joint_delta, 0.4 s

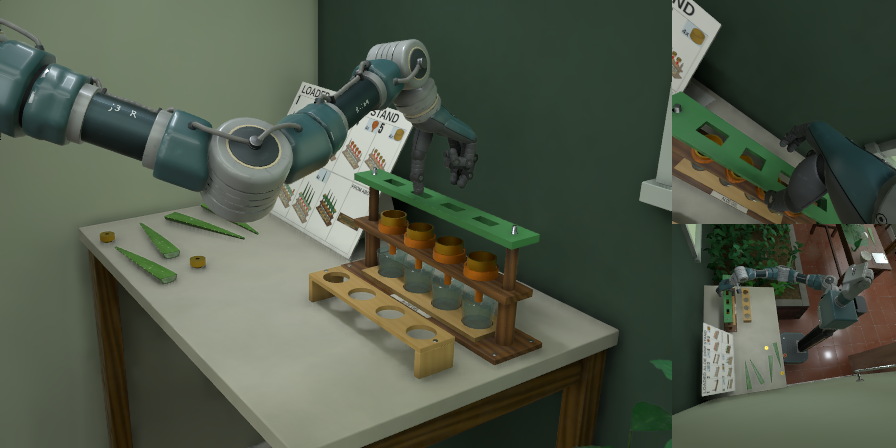R joints 64 29 -46 69 44 -73 21, 732 -174 218, 0 0 -100, 100 9 0, 66, tips 15 6 124, 24 87 125, 6 87 126, -10 40 66, -21 39 59. Torso joints 769. Base. Camera 17 -1155 595, 44 82 -35, 88 -47 1

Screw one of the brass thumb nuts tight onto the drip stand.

R491514504519498494512499t500500500i500500500m500500500r500500499l500500500 B503497506
